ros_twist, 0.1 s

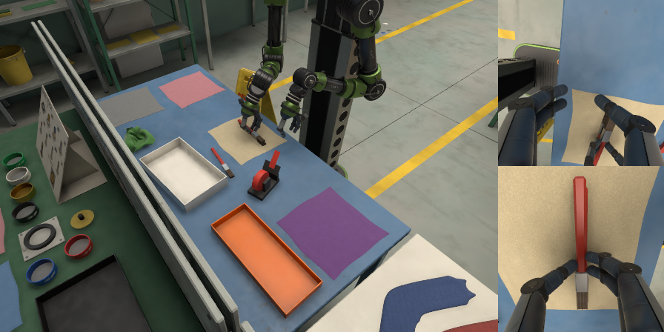R 410 16 33, 0 0 -100, -100 -4 0, 11, tips 0 -13 145, 12 14 146, -12 16 146. L 326 172 77, 0 0 -100, 100 6 0, 39, tips 0 29 145, 12 -28 146, -12 -28 146. Base. Camera 1062 915 944, -40 -57 -72, -80 60 -3

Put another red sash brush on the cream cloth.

right_twist: {linear: {x: 0.000, y: 0.000, z: -0.010}, angular: {x: 0.00, y: 0.00, z: 0.00}}
right_gripper: {position: 0.000}
right_thumb: {thumb_x: 0.000, thumb_y: 0.000, thumb_z: 0.000}
right_index: {index_x: 0.000, index_y: 0.000, index_z: 0.000}
right_middle: {middle_x: 0.000, middle_y: 0.000, middle_z: 0.000}
left_twist: {linear: {x: 0.000, y: 0.000, z: 0.000}, angular: {x: 0.00, y: 0.00, z: 0.00}}
left_gripper: {position: 0.039}
left_thumb: {thumb_x: 0.000, thumb_y: 0.000, thumb_z: 0.000}
left_index: {index_x: 0.000, index_y: 0.000, index_z: 0.000}
left_middle: {middle_x: 0.000, middle_y: 0.000, middle_z: 0.000}
cmd_vel: {linear: {x: 0.000, y: 0.000}, angular: {z: 0.00}}
